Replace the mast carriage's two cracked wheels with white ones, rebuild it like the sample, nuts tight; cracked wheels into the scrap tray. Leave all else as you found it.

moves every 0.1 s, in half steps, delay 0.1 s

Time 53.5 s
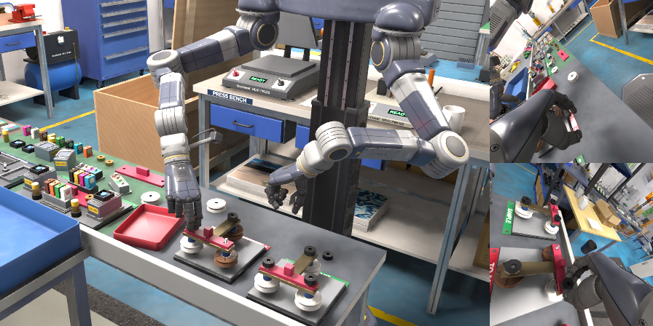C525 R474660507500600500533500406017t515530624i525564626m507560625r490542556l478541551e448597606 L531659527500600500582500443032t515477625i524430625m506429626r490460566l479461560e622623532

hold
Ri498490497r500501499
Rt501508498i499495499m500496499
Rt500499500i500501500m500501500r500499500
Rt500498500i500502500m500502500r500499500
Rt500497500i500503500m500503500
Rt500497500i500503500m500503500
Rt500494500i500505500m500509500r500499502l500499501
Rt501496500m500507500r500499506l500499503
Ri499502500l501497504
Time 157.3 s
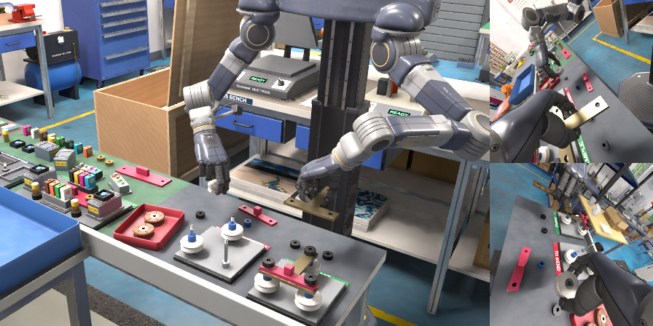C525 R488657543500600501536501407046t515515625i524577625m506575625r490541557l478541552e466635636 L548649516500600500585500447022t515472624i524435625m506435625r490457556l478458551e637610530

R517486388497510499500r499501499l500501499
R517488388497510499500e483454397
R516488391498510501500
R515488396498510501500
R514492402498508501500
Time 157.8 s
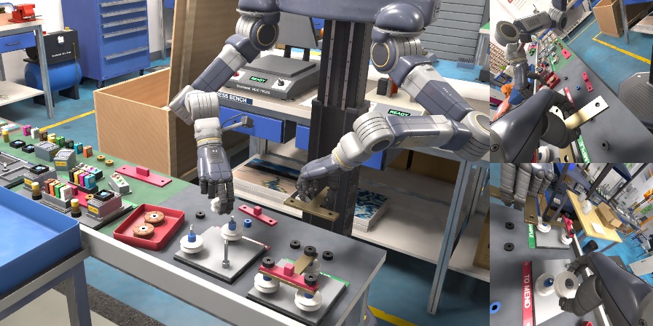C525 R492654514500600501528501404046t515515625i524577625m506575625r490542556l478542551e463622608 L548649516500600500585500447022t515472624i524435625m506435625r490457556l478458551e637610530

R511500415498506501500
R508506431498504501500
R503514453498504501500
R500520474
R499514491
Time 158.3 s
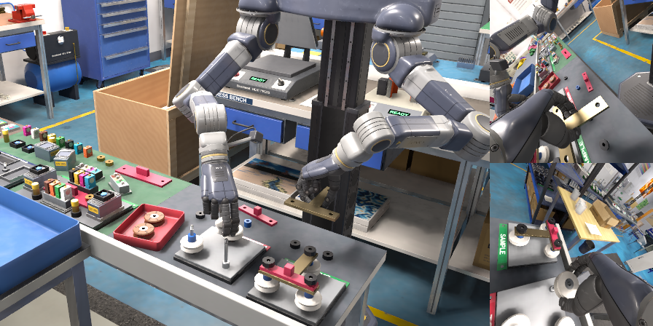C525 R495656494500600501524501403046t515515625i524577625m506575625r490542556l478542551e469616594 L548649516500600500585500447022t515472624i524435625m506435625r490457556l478458551e637610530

R498504501
Lt502477492
hold
R498500504
R498502504
R495506503
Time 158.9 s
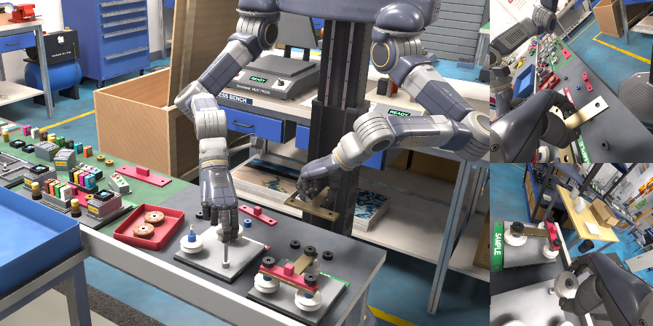C525 R495657494500600500524500403046t515515625i524577625m506575625r490542556l478542551e469616594 L548649516500600500585500447022t515472624i524435625m506435625r490457556l478458551e637610530

R497508502
R499508503
R500508504
R500510504
R499510503
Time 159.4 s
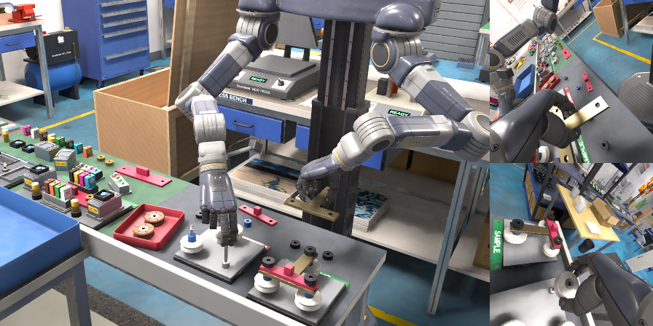C525 R494660494500600500524500403046t515515625i524577625m506575625r490542556l478542551e470617594 L548649516500600500585500447022t515472624i524435625m506435625r490457556l478458551e637610530

R499510503
R499508503
R499508503
R499510503
R499510503e498498501
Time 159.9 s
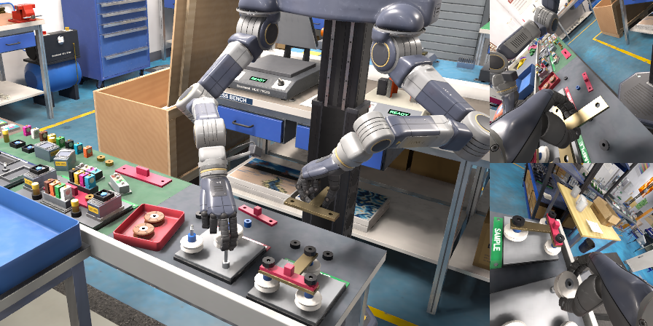C525 R494662494500600501524501403046t515515625i524577625m506575625r490542556l478542551e470618594 L548649516500600500585500447022t515472624i524435625m506435625r490457556l478458551e637610530

R499508503
R498508504
R498510504
R499510503
R499508503
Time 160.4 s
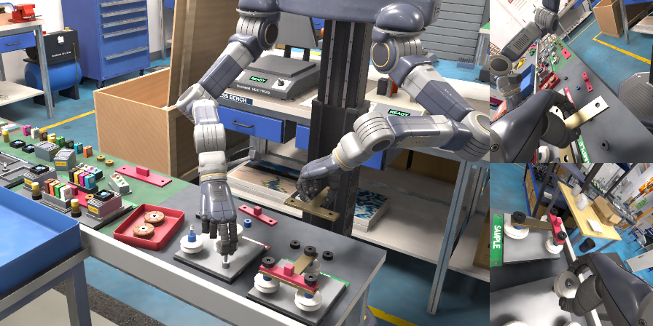C525 R494665494500600500524501403046t516515625i524577625m506575625r490542556l478542551e470618595 L548649516500600500585500447022t515472624i524435625m506435625r490457556l478458551e637610530

R499508503
R499508503
R499508503
R499510503
R499510503
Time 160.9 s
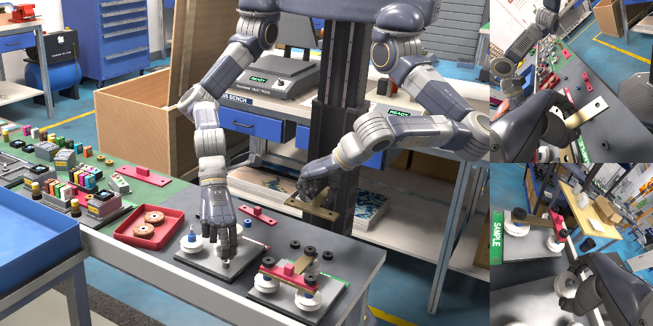C525 R494668494500600500524500403046t516515625i524577625m506575625r490542556l478542551e471619595 L548649516500600500585500447022t515472624i524435625m506435625r490457556l478458551e637610530

R499510503
R499508503
R499508503
R499508503
R498508504
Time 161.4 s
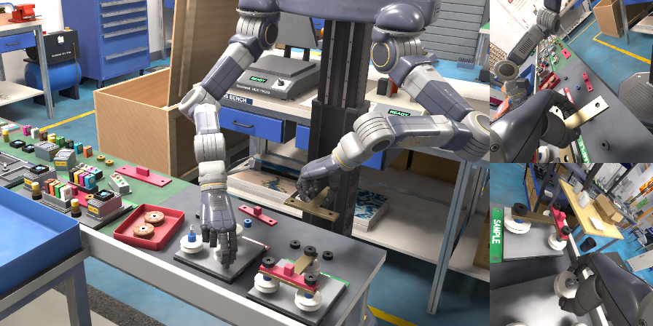C525 R494671494500600500524501403046t516515625i524577625m506575625r490542556l478542551e472620595 L548649516500600500585500447022t515472624i524435625m506435625r490457556l478458551e637610530

R499508503
R499510503
R499510503
hold
hold
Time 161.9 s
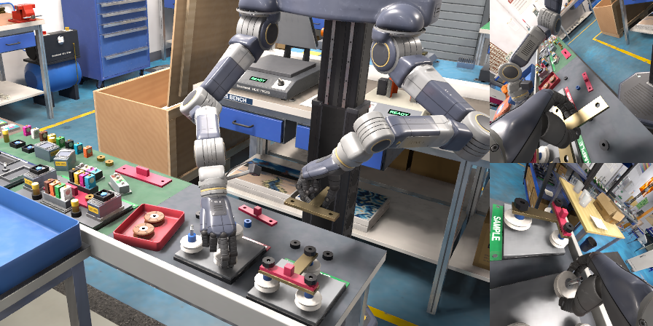C525 R494674494500600500524500403048t516514625i524578626m506576626r490542556l478542551e473621595 L548649516500600500585500447022t515472624i524435625m506435625r490457556l478458551e637610530

hold
Rt500510499i499495500m500496499
Rt500499500i500499500m500499500
Rt500499500i500502500m500502500
Rt500497500i500503500m500503500
Rt500497500i500504500m500504500
Rt500494500i500506500m500508500r500499502l500499501
Rt500496500i500504500m500506500r501497503l501497503
R500498504t499498500r500499506l501498505
Rl501499503
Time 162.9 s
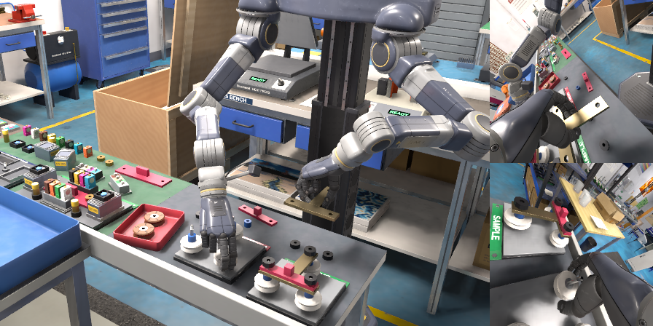C525 R494674494500600500524501403061t516508625i524584625m506584625r490540559l478540553e473621595 L548649516500600500585500447022t515472624i524435625m506435625r490457556l478458551e637610530

Rr500500504l500500502
R499488503t500501500r500500502l500500502
R499468503r500500502
R499446503r500500502
R499432503r500500502l501500502
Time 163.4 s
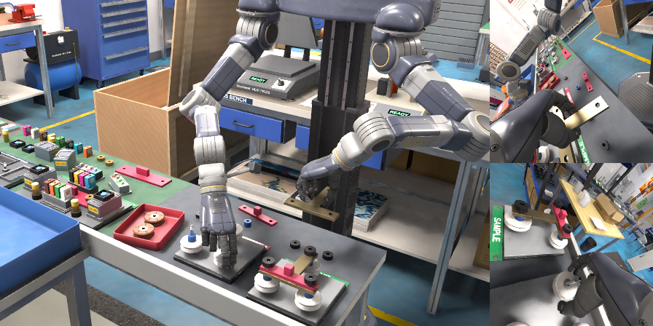C525 R494670494500600500524501403060t515509625i524584626m506584625r490540564l478539557e471620595 L548649516500600500585500447022t515472624i524435625m506435625r490457556l478458551e637610530

R500432504r500500502e481474493
R500442507
R504456521l500500501
R509470544l500500501
R517486572500498500500
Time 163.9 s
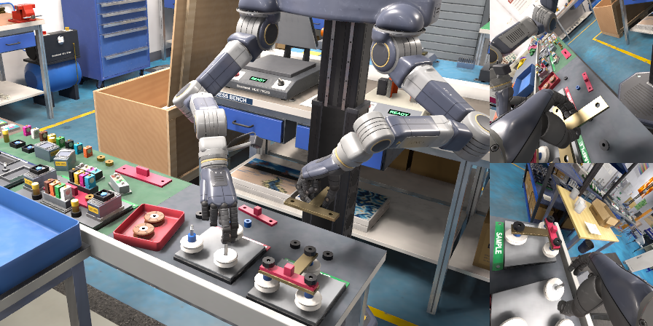C525 R495654498500600500524500403060t515509625i524584626m506584625r490540566l479539559e466617597 L548649516500600501585500447022t515472624i524435625m506435625r490457556l478458551e637610530

R523498592
R526508604500496500500e491546576
R526514609e497548582
R525518607502496499500e507548583
R524522603502496499500e519548583
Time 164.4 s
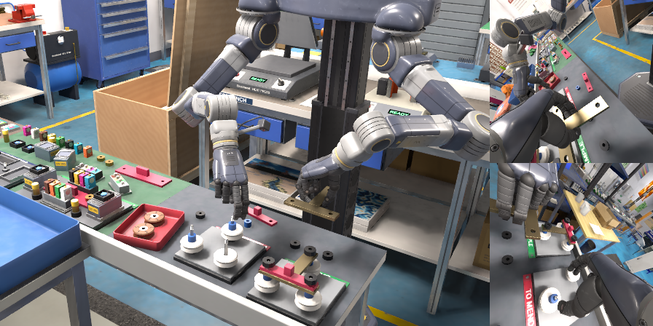C525 R501656523500600499526499403060t515509625i524584626m506584625r490540566l479539559e465630619 L548649516500600500585500447022t515472624i524435625m506435625r490457556l478458551e637610530

R521528590e528544579
R519538575e537540574
R517548560502498499500
R512558545
R507556526501498502500
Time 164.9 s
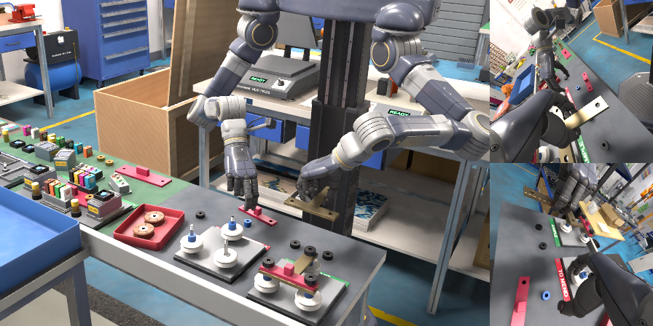C525 R507667544500600499528499404060t515509625i524584626m506584625r490540566l479539559e477641639 L548649516500600500585500447022t515472624i524435625m506435625r490457556l478458551e637610530

R504548514
R502534506
R500514504
hold
hold
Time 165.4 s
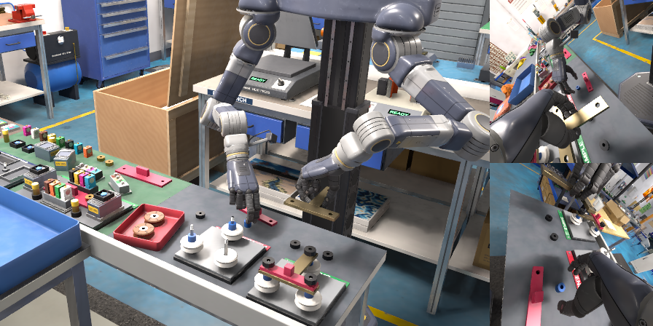C525 R507675546500600500528500404060t515509625i524584626m506584625r490540566l479539559e481643643 L548649516500600500585500447022t515472624i524435625m506435625r490457556l478458551e637610530

hold
R499516503t500507500i500492500m500491500
R498532501t500511500i500488500m500488500
R500534500t500511500i500488500m500488500
R499528503t500510500i500494500m500495500
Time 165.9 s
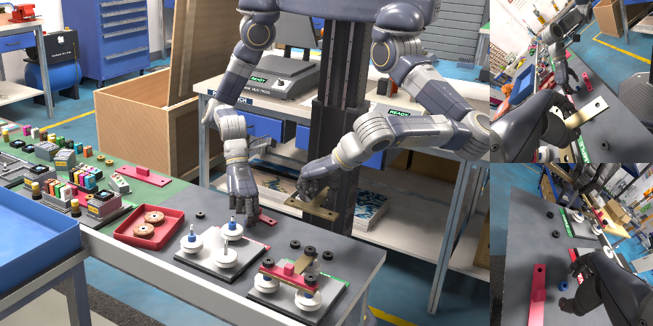C525 R507680545500600500528500404041t515518625i524573626m506573626r490540566l479539559e483644644 L548649516500600500585500447022t515472624i524435625m506435625r490457556l478458551e637610530

R500516504t500503500i500495500m500495500
Rt500503500
Rt500502499m500498499
Rt500509498i499495499m500496499r500500499l500500499
Rt500505500i500495500m500495500r500499500l501500500
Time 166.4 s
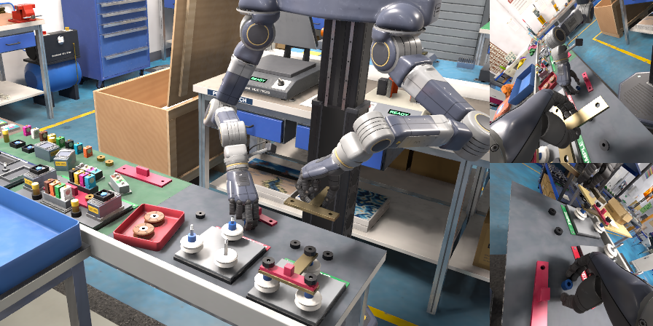C525 R507682546500600500528500404029t515525624i524568625m506568625r490540566l479539559e483644645 L548649516500600500585500447022t515472624i524435625m506435625r490457556l478458551e637610530

Ri500495500m500496500r500500501
Rt500502501i500496501m500496501r500500501l500500501
Rt500504500i500495500m500495500
Rt500505500i500494500
Rt500505500i500493500m500494500
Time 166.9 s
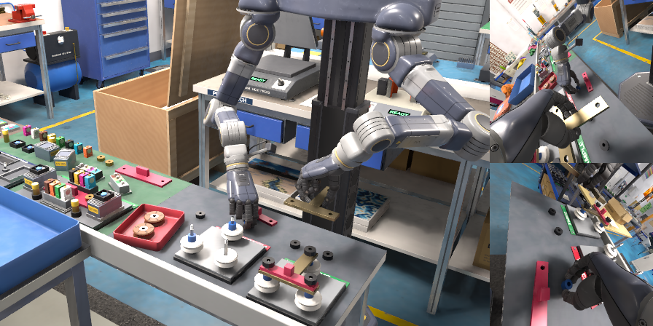C525 R507682546500600500528500404016t515530625i524561626m506561625r490540567l478539560e483644645 L548649516500600500585500447022t515472624i524435625m506435625r490457556l478458551e637610530

Rt499500500i500499500m500495500
Rm500495500
Rm500494500
Rt501508498i499494498m500499499r500500499l501500499
Rt501513497i499491498m500498498r500500497l501500497
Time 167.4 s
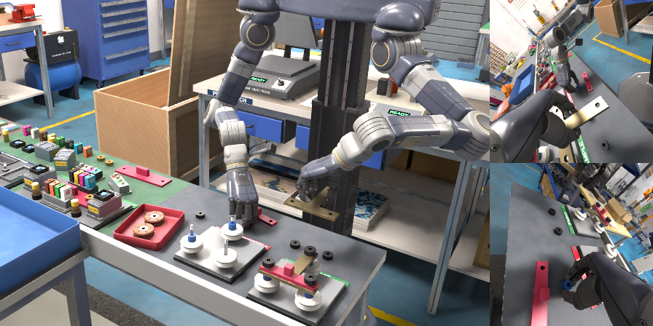C525 R507682546500600500528500404012t515530625i524558626m506556626r490540566l479539559e483644645 L548649516500600500585500447022t515472624i524435625m506435625r490457556l478458551e637610530

Rt501511498i499494499m500500499
R499498503t501510498i499494499m500498499r500500497
R498484501i498493498m500497499r500500497l501500497
R500464500t502509497r500500497
R500444496i498492497r500500497e471490476
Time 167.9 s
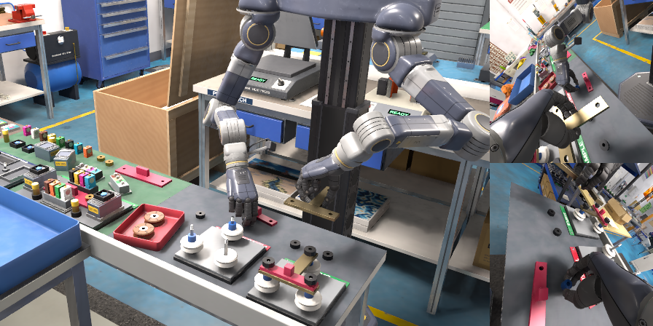C525 R507679545499600500528500404011t514532625i524559627m506556625r490540562l479539555e482644644 L548649516500600500585500447022t515472624i524435625m506435625r490457556l478458551e637610530

R498432489r500500497l500500498e459482465
R494432480e456478452
R492436469e455472443
R489446457499502498500t503510498r500501498l500501499e455468436
R488456446e462464432
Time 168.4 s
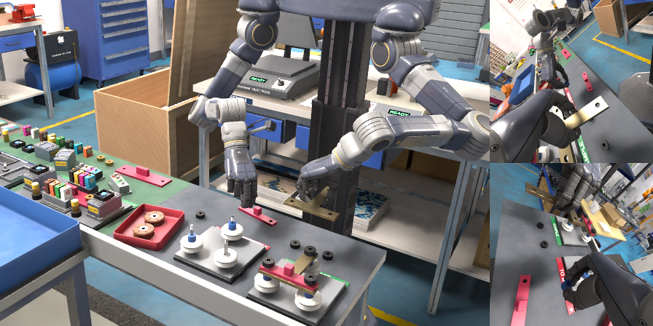C525 R505661538500600500528500404011t514531624i524558626m506556625r490540559l479539553e471637631 L548649516500600500585500447022t515472624i524435625m506435625r490457556l478458551e637610530

R485468434500502500500
R480476423500502500500
R477482411r499501499l500501499
R477484403497504499500t502512497i498491497
R478486405t502513496m500497498
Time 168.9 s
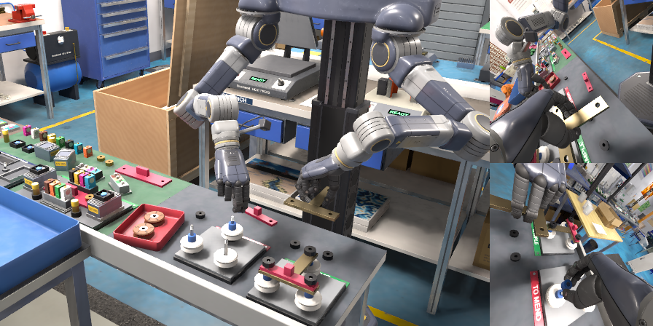C525 R499655512500600500525500403011t515532625i524558626m506556625r490541557l478541552e465626609 L548649516500600500585500447022t515472624i524435625m506435625r490457556l478458551e637610530

R478490412498502501500r500501499l500501499e504452431
R479496426498502501500t503513496e508456441
R482502441i498490497r500501499
R487512461498502501500
R491518478
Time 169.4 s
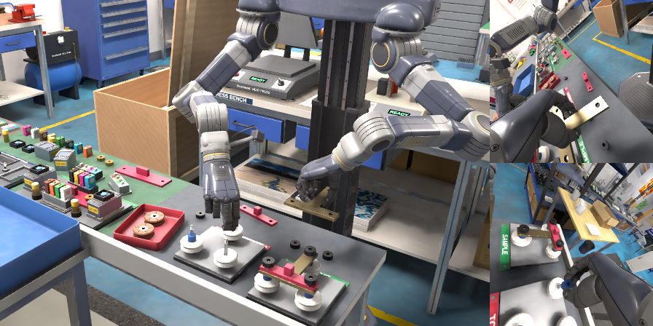C525 R495655495500600501524501403010t515532624i524559627m507556625r490542556l478542551e468616595 L548649516500600500585500447022t515472624i524435625m506435625r490457556l478458551e637610530

R495512492t502510497m499498499r500501499
Rt502509498i498491497r500501500
hold
Rm500499500
R499500503
